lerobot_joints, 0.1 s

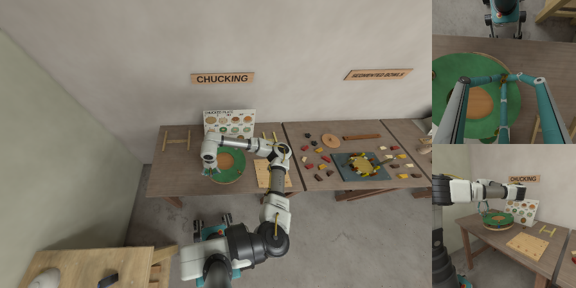R joints 87 34 -80 110 -92 98 -159, 428 -42 109, 0 0 -100, 57 82 0, 10, tips 0 -13 198, 9 5 198, -10 5 198. Torso joints 330. Base. Head -10 58. Camera 90 -18 1006, 52 -9 -85, -17 -98 0
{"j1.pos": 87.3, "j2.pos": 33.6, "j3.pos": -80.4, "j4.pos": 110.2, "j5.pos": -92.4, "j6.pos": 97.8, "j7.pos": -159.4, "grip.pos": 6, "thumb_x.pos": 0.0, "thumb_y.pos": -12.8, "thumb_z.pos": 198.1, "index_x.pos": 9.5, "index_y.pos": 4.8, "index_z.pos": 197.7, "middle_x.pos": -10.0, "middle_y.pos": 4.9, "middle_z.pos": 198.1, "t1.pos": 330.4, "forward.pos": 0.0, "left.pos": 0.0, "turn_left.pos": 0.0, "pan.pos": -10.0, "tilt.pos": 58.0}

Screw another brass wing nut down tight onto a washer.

{"j1.pos": 87.3, "j2.pos": 33.8, "j3.pos": -80.3, "j4.pos": 110.6, "j5.pos": -92.8, "j6.pos": 97.8, "j7.pos": -156.7, "grip.pos": 0, "thumb_x.pos": -1.0, "thumb_y.pos": 7.2, "thumb_z.pos": 191.1, "index_x.pos": -8.6, "index_y.pos": -8.2, "index_z.pos": 189.7, "middle_x.pos": 10.0, "middle_y.pos": -13.1, "middle_z.pos": 187.1, "t1.pos": 330.4, "forward.pos": -0.1, "left.pos": 0.1, "turn_left.pos": 0.0, "pan.pos": -9.9, "tilt.pos": 58.0}
